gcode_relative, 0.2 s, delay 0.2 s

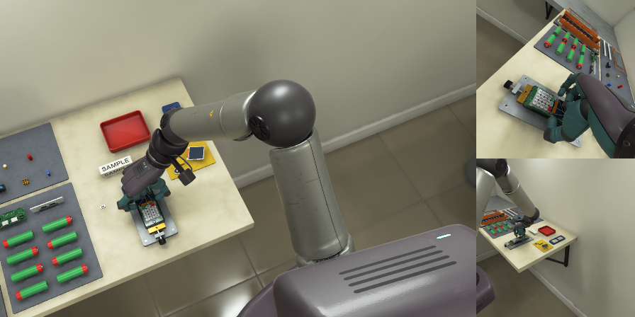R 482 164 22, -13 2 -99, 18 98 0, 27, tips 16 17 106, 16 76 108, 6 43 74, -10 40 66, -22 39 59. Base. Camera -17 304 1089, 39 -31 -87, -58 -81 3

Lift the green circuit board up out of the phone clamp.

G91 G1 X0.0 Y0.0 Z0.0 A0.0 B0.0 C0.0 S27.2
